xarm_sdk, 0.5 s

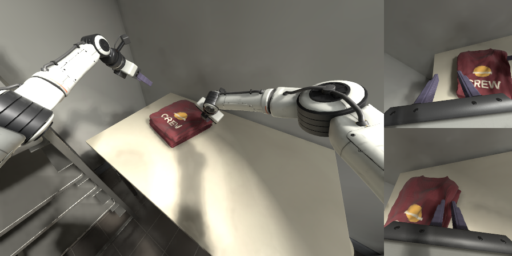R 737 -81 111, 62 0 -78, -53 -74 -42, 20. L 810 246 298, 67 -24 -70, -50 -84 -19, 61. Base. Head 0 42. Camera 154 0 560, 74 0 -67, 0 -100 0
right.set_servo_cartesian([737.0, -81.2, 110.8, -151.9, -27.2, -49.7])
right.set_gripper_position(136)
left.set_servo_cartesian([810.4, 246.4, 297.8, -164.6, -43.5, -41.7])
left.set_gripper_position(402)
base.move(0.0, 0.0, 0.0)
head.move(0.0, 42.1)

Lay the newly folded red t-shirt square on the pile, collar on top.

right.set_servo_cartesian([723.8, -101.8, 127.6, -151.9, -26.9, -49.7])
left.set_servo_cartesian([810.4, 246.0, 298.2, -164.5, -43.5, -41.7])
base.move(-0.2, 0.0, 0.0)
